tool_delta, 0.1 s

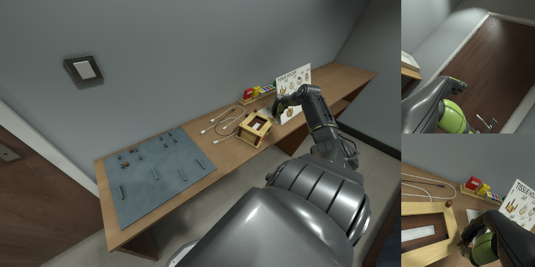R 419 495 636, 0 100 1, -6 -1 100, 9, tips 14 34 124, 24 57 126, 7 58 125, -10 43 56, -22 42 51. L -487 245 -182, -24 0 97, 92 33 23, 96, tips 15 12 123, 21 -106 124, 4 -106 125, -13 -107 122, -28 -104 102. Base. Head -40 45. Camera 633, 0 71 70, 100 0 0

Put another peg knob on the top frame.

R501501501500500500491t503517494i498490496m500493497r500500500l500500500 L500500500500500500500 B500500500 E500500
